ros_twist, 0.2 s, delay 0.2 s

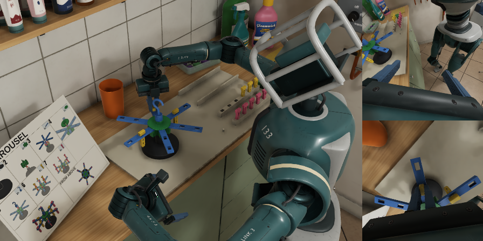R 536 -266 137, 1 0 -100, -86 -51 -1, 11. L 348 173 185, -37 -71 -59, -65 66 -38, 110. Base. Camera 138 927 1091, 19 -75 -63, -97 -24 0

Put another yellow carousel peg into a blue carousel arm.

right_twist: {linear: {x: 0.000, y: 0.000, z: 0.000}, angular: {x: 0.00, y: 0.00, z: 0.00}}
right_gripper: {position: 0.029}
left_twist: {linear: {x: 0.000, y: 0.000, z: 0.000}, angular: {x: 0.00, y: 0.00, z: 0.00}}
left_gripper: {position: 0.110}
cmd_vel: {linear: {x: 0.000, y: 0.000}, angular: {z: 0.00}}
